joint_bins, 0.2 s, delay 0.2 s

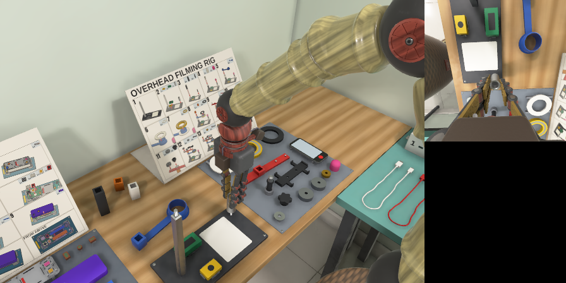R joints 3 -4 30 111 0 43 -93, 464 -21 87, -1 0 -100, 100 0 -1, 23. Torso joints 63. Base. Camera 32 440 795, 57 -52 -64, -67 -74 0

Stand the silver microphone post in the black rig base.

128 128 128 128 128 128 128 29 128 128 128 128
